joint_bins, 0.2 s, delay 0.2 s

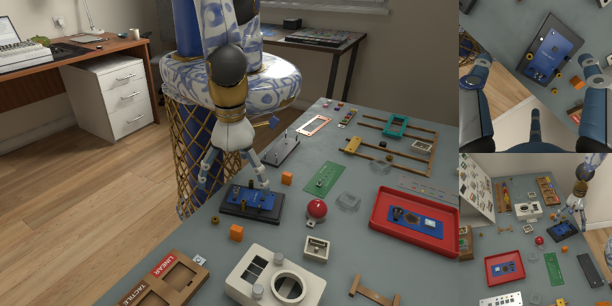R joints 63 39 22 129 -33 17 39, 318 -226 77, 4 6 -100, 60 -80 -2, 142, tips 0 -83 147, 71 41 146, -71 41 147. Torso joints 584. Base. Camera 709 -555 480, -65 52 -56, 63 78 -2

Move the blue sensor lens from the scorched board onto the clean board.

117 129 127 126 126 130 130 224 128 133 128 121 124 128 134 124 128 128 128 128 128
